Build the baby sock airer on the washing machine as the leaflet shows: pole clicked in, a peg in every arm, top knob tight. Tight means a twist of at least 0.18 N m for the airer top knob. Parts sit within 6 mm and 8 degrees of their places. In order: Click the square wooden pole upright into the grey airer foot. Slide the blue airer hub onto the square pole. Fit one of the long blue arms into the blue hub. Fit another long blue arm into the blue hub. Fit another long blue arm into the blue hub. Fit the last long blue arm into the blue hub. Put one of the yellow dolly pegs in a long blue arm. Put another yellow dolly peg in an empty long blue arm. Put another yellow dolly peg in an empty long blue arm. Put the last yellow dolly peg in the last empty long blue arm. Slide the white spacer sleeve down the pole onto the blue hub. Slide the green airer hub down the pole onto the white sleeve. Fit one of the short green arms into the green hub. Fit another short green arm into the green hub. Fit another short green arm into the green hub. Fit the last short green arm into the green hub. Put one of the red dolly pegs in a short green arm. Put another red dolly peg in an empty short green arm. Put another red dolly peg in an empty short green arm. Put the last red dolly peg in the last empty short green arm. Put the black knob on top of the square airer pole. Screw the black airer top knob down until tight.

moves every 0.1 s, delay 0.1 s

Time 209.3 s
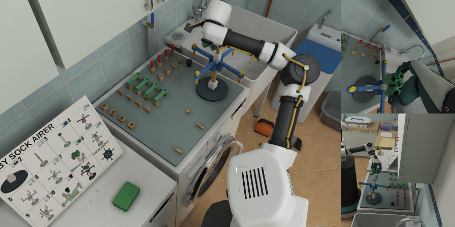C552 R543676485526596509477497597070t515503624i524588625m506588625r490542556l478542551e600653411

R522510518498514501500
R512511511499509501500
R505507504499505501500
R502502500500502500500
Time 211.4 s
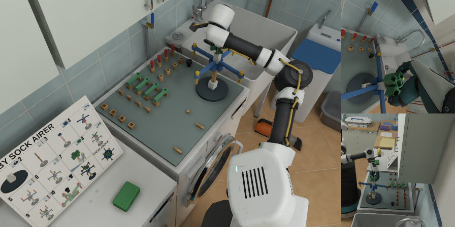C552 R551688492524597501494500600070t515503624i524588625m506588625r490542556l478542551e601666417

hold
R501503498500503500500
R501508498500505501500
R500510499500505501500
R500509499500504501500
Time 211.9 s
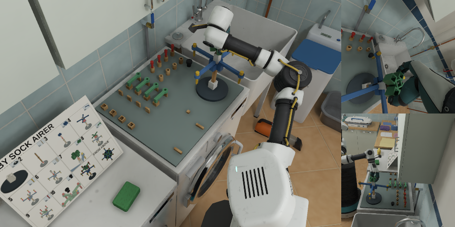C552 R551691492524597500498500600070t515503624i524588625m506589625r490542556l478542551e601668418

R501507498501503501500
R500506498
R500504498
hold
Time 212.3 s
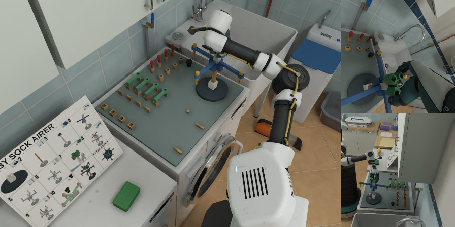C552 R550694492523597500502499600070t514503624i524588625m506589625r490542556l478542551e602672420

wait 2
Rt502509501i500494501m500495500
Rt501503500i500498500m500498500
R501497498t500499500i500501500m500501500
R501495498t500497500i500503500m500503500
R501488498t500495500i500505500m500505500
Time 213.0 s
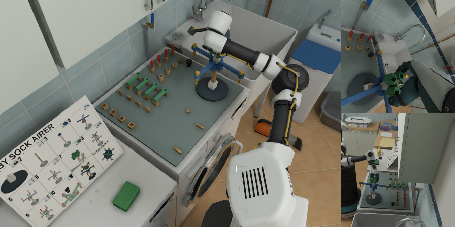C552 R551694492523597500501500600073t514502624i524590625m506590625r490542556l478542551e602673420

R499480498500499500500t501490500i500511500m500510500r500500503l501499504
R489478496502495499500t501494500i500508500m500508500r500499504l500499503
R478481494503491498500r500498507l501498505
R468493492503488498500r500500504l500499503
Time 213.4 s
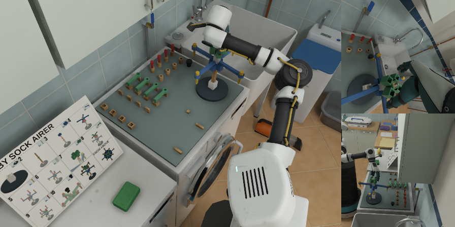C552 R548688491524597502497498600092t515493624i524600625m506600626r490542559l478541554e600664417

R465502493503487498500r500500503l500500503
R471508494502489499500r500500502l500500503
R479507495501492500500r500500502l501500502
R490503497501496500500r500500502
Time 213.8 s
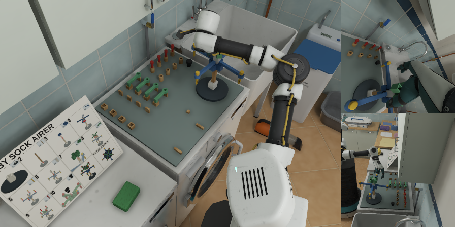C552 R535689489526596509481495598091t515494624i524600625m506600625r490541564l478540558e596656415

Rl501500501
Rr500499501
R501498498
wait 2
R490505497500497500500t500507500i500494500m500495500
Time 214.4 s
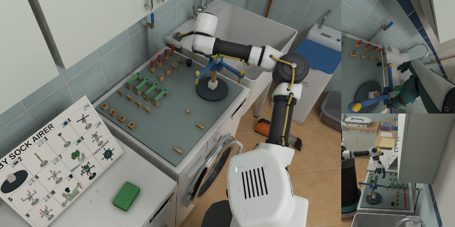C552 R534690489526596511479495598091t515494624i524600625m506600625r490540566l479539559e595656415

R478512494501493499500t500513500i500488500m500489500
R466521491501488498500t500512500i500489500m500488500
R459527489502486498500t500512500i500489500m500488500
R456532487501485498500t500512500i500488500m500488500
